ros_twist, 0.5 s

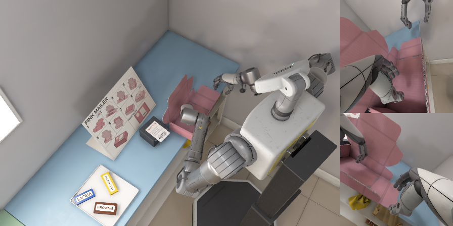R 494 -278 890, 10 12 -99, 95 30 14, 50, tips 13 18 134, 25 84 135, 7 83 135, -11 84 131. L 501 -26 846, -1 0 -100, -76 65 1, 49, tips 13 -18 134, 25 -83 136, 6 -83 136, -12 -84 131. Base. Camera -158 733 2527, 38 -36 -85, -68 -74 1

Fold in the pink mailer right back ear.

right_twist: {linear: {x: 0.000, y: 0.001, z: 0.001}, angular: {x: 0.00, y: 0.00, z: 0.00}}
right_gripper: {position: 0.050}
right_thumb: {thumb_x: 0.000, thumb_y: 0.000, thumb_z: 0.000}
right_index: {index_x: 0.000, index_y: 0.000, index_z: 0.000}
right_middle: {middle_x: 0.000, middle_y: 0.000, middle_z: 0.000}
right_ring: {ring_x: 0.000, ring_y: 0.000, ring_z: 0.000}
left_twist: {linear: {x: 0.007, y: -0.001, z: -0.086}, angular: {x: 0.01, y: 0.00, z: -0.01}}
left_gripper: {position: 0.049}
left_thumb: {thumb_x: 0.000, thumb_y: 0.000, thumb_z: 0.000}
left_index: {index_x: 0.000, index_y: 0.000, index_z: 0.000}
left_middle: {middle_x: 0.000, middle_y: 0.000, middle_z: 0.000}
left_ring: {ring_x: 0.000, ring_y: 0.000, ring_z: 0.000}
cmd_vel: {linear: {x: 0.000, y: 0.000}, angular: {z: 0.000}}
